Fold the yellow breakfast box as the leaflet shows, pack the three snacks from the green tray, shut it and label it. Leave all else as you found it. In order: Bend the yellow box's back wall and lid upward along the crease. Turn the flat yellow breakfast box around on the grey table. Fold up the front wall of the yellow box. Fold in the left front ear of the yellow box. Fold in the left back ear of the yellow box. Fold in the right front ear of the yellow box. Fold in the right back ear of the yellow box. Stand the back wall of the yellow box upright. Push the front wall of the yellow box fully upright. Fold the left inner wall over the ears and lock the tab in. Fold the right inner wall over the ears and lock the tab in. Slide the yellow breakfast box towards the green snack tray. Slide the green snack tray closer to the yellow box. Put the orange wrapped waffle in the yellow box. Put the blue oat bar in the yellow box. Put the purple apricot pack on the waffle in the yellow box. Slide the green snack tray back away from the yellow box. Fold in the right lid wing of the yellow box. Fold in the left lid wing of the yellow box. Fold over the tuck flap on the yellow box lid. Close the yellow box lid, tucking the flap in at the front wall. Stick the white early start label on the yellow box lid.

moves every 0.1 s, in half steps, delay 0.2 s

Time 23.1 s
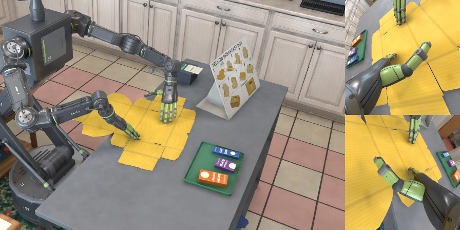C536 R458788588478597493593523529093t616543547i527644597m504658597r482645597l461625583e377754568 L517787652503597522508477597092t616457547i526356597m504344599r481357599l462377585e466733715

Rm500491511r500499501 Lm501512512
Rm500488514r501499502 Lm502513513r501500501
R478508507m500488514r501498503 L491510518508502502500i500497496m502512512
R451510517499502510500m499488514r501498504 L480514531510506505500
R436510529501504512500m501488514 L472516533510508505500m503512512
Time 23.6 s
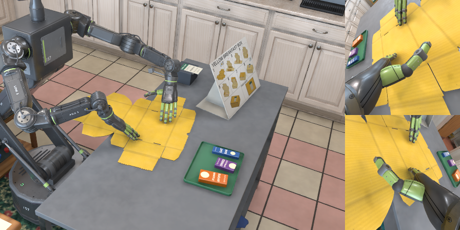C536 R458789588479598493593522529093t616543547i527644597m504658596r482645598l461625583e375754567 L517787652503598522508478597091t616457547i527357598m504346601r482355597l462377585e466733716

R434510535499506510500m502488514r500498502 L469514526510508503500m503511512
R440512535499506510500m505488514r499505494 L469514520510508503500
R446512531499506510500m506487514r499505494 L473514515510506503500m503512512
R461512522m508487514r499505494 L479512511510506501500m503512513
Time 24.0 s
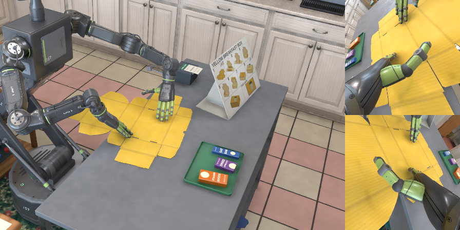C536 R449788593479597494594522527092t616543547i527644597m502657597r483643600l461625583e369756565 L513787656502598522512478597092t616457547i527355596m504345600r482355598l462377585e466736722

R477510511m509487514r499504494 L487512509510504501500m503512513
Rr500500499 L494514508m503513513
Lm502510511
Rm504487514 Lm502509509
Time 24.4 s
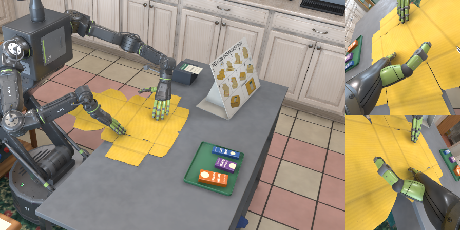C536 R442789597479598495595522523092t616543547i527644597m506657598r482648593l461625583e364757564 L509787657503598521515479597092t616457547i527355595m505345600r482355598l462377585e466737726

R480488499m501487514 L494490500514502499500i500499499m501508508
R464452490m499487514 L489456487520504497500m501506507e512460467
R451442471502492502500m496489511 L482438467530508496500m500508507
R442456455509484490500m495499500 L475438447534510492500m499501501
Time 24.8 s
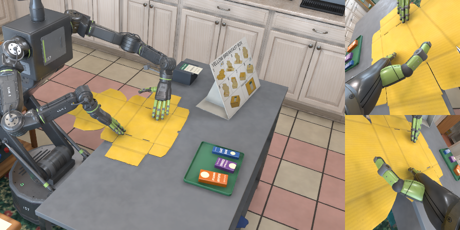C536 R440786597477597495594524524089t616543547i527644597m508651605r482645597l461625583e363755563 L509785657503597524515476596091t616457547i527355595m506348604r482355598l462377585e466734724

R439484447513476483500m498507493 L469450432539510490500i500501500m499497496
R445506447513474477500m500509491 L470456428539510488500m499494494
R452518451513474475500 L475478443531508490500i500502502
R456520454515474477500 L484514469518506493500
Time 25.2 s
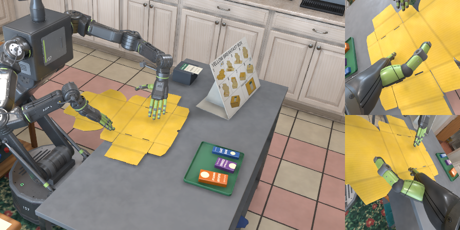C536 R431779589484599498592516535087t616543547i527644597m503647609r482645597l461625583e349751557 L505775648509590544519456587089t616457547i527355595m505351607r482355598l462377585e466725708

R460520456513474477500 L496530498510502497500
R464520456513474475500 L505524518506500498500
R466522456513474475500 L509512528506500496500
R466526458513474475500 L508514532508500496500
